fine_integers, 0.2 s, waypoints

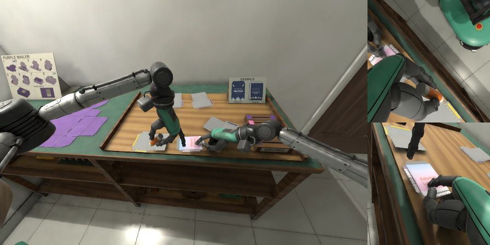R 505 48 763, -18 27 -95, 48 86 16, 0, tips 33 78 95, 30 111 121, 5 40 64, -10 38 59, -22 37 55. L 436 231 862, -17 62 -76, 0 77 63, 12, tips 15 -31 124, 21 -59 127, 4 -58 126, -21 -143 99, -20 -37 55. Base. Head 18 29. Camera 189 28 1206, 69 27 -67, 30 -95 -7
50490,4800,76294,-6947,-27968,-3273,0,3258,7777,9458,2971,11144,12083,524,4008,6397,-962,3792,5879,-2168,3720,5483,43620,23104,86242,845,-28070,-10011,1194,1543,-3139,12392,2115,-5907,12689,400,-5759,12561,-2080,-14301,9911,-2044,-3728,5468,0,0,0,3153,5108

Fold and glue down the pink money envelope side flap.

50421,4798,75978,-6949,-27958,-3100,0,3252,7769,9465,2922,10959,12104,521,3973,6403,-966,3800,5870,-2214,3678,5548,43742,23136,86303,843,-28067,-10009,0,1651,-4289,12070,2056,-5074,12390,409,-5292,12328,-2076,-14316,9895,-2017,-3670,5531,8,20,-1,3147,5110
